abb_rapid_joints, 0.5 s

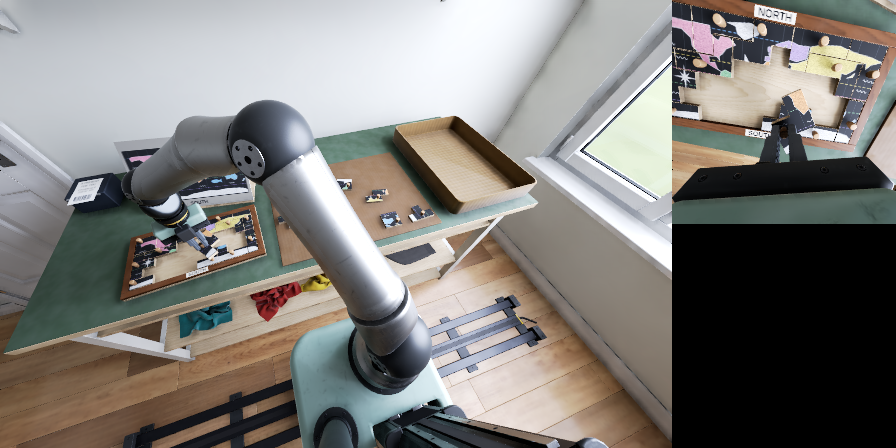R joints -28 36 25 90 -17 58 38, 437 398 84, 0 0 -100, 33 -94 0, 11. Torso joints 468. Base. Camera 3 128 630, 57 -18 -80, -30 -95 0
MoveAbsJ [-27.5,35.7,25.2,90.0,-16.9,58.1,38.3], vmax, fine, tool0;
g_MoveTo 10.8;
Set_torso [467.9];
Set_base [0.0,0.0,0.0];

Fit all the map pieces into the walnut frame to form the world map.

MoveAbsJ [-34.7,39.4,19.5,82.9,-14.2,60.2,59.1], vmax, fine, tool0;
g_MoveTo 0.0;
Set_base [0.0,0.1,0.0];
